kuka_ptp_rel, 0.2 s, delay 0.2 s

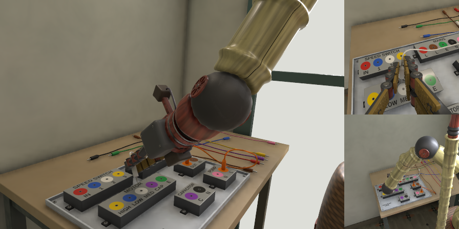R joints -60 13 38 97 -85 47 -41, 500 406 90, 78 -11 -62, -14 -99 1, 10. Torso joints 140. Camera 107 737 316, 65 -73 -22, -74 -67 6

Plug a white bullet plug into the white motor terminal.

PTP_REL {A1 -0.41, A2 0.17, A3 0.67, A4 0.04, A5 -0.49, A6 0.13, A7 1.23}
GRIP(0.0)
